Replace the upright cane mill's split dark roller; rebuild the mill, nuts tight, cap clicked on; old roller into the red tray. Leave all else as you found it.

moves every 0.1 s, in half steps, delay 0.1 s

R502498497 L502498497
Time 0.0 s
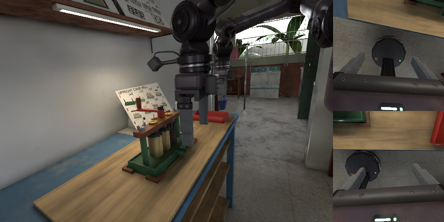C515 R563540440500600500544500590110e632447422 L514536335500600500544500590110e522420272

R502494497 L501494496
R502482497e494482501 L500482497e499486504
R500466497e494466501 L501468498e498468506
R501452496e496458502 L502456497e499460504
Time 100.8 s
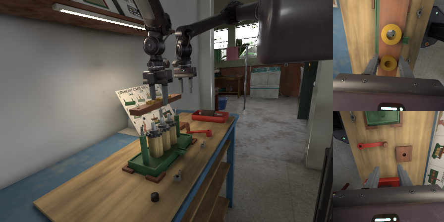C515 R524536470500600500415500552041e593441482 L491536411500600500585500447043e484439342

L501508497
L501502497
hold
hold
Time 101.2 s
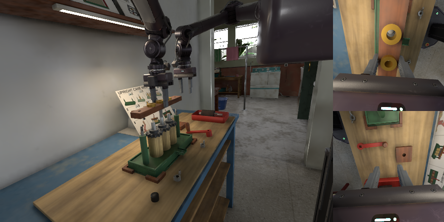C515 R524536470500600500415500552041e593441482 L491538411500600500585500447043e484440343

hold
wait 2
R499498494 L499494494
hold
L501496495
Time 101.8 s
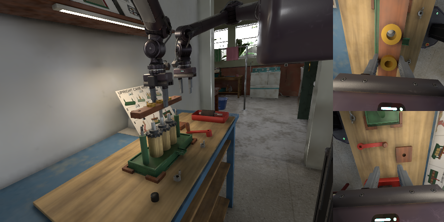C515 R524536470500600500415500552041e592441482 L491538411500600500585500447043e484440342

hold
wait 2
L501500497
L500504496
L500506496
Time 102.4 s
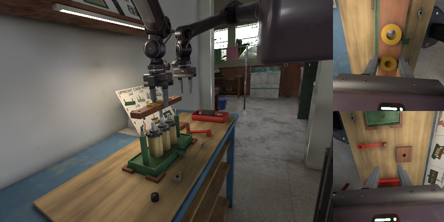C515 R524536469500600500415500552041e592441482 L491538411500600500585500447043e484440342

L502508496
L502508496
L502506496
L501506497
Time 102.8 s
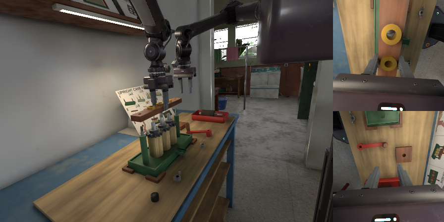C515 R524536469500600500415500552041e592441482 L491541411500600500585500447043e484442343

L501508497
L500506496
L501506495
L502506496
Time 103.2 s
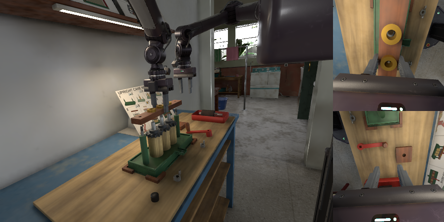C515 R524536469500600500415500552041e592441482 L491543411500600500585500447043e484443343

L502508496
L501506497
L501506497
L501506497
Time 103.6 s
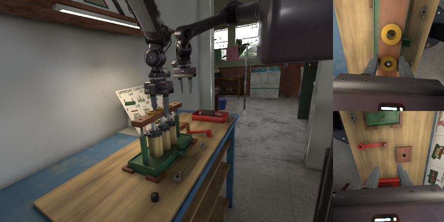C515 R524536469500600500415500552041e592441482 L491546411500600500585500447043e484444344

L502506496
L502506496
L501508497
L501508497
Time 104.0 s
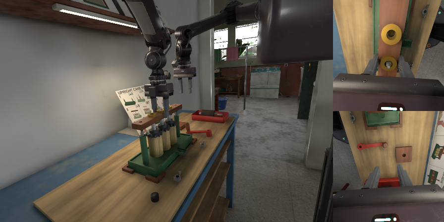C515 R524536469500600500415500552041e592441482 L491548411500600500585500447043e484446344

L502506496
L502506496
L501506497
L501506497
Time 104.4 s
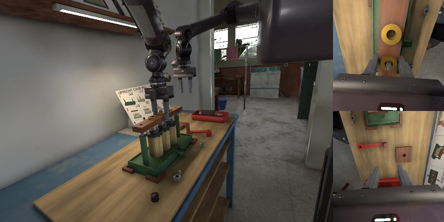C515 R524536469500600500415500552041e592441482 L491551411500600500585500447043e484448345

L502506496
L502508496
L501506497
L501506497e505500509
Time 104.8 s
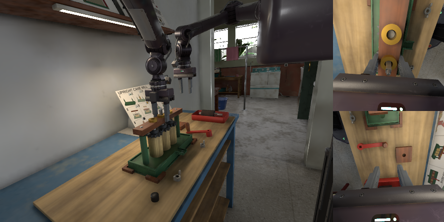C515 R524536469500600500415500552041e592441482 L491553411500600500585500447043e484449345

L501506497
L501502497
hold
hold
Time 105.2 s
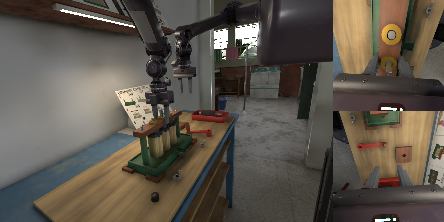C515 R524536470500600500415500552041e592441482 L491555411500600500585500447043e484449346

L502498496500500500523
hold
hold
hold
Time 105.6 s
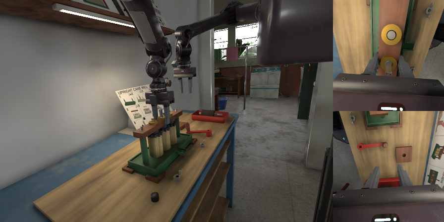C515 R524536469500600500415500552041e592441482 L491555411500600500585500447043e484449346

hold
hold
hold
L500492496
L501478497
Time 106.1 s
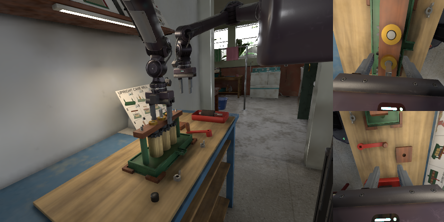C515 R524536469500600500415500552041e592441482 L491555411500600500585500447066e484449346

L501452497
L501430495
L504428484
L510442466
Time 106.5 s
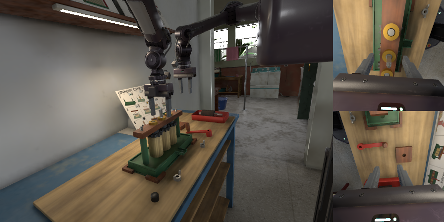C515 R524536469500600500415500552041e592441482 L491543410500600500585500447066e484442342

R505498488e492494498 L517466442
R508502474 L521490418
R518506452500500500500 L526504401
R530512429 L527508396e486500425
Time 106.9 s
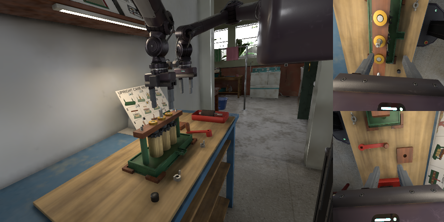C515 R525536467500600500415500552041e592440482 L494537399500600500585500447066e481439332

R537514413 L527514400e490500427
R541516404 L528528405500500500476e493512432
R538524403 L522552420e492528447
R535534405 L516576440e491542473
